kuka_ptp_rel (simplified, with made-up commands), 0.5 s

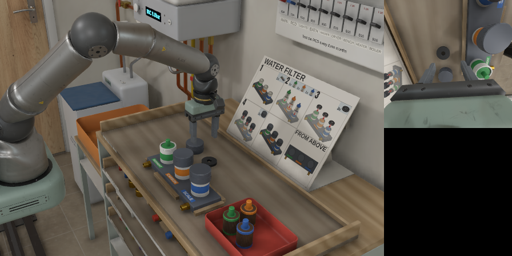R joints 56 44 55 97 -41 62 -77, 548 -163 109, -1 0 -100, -100 0 1, 63. Torso joints 523. Camera -64 -1145 752, 44 76 -47, 86 -50 0

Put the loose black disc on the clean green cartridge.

PTP_REL {A1 -3.38, A2 5.31, A3 -4.64, A4 -1.25, A5 -3.68, A6 -4.30, A7 1.42}
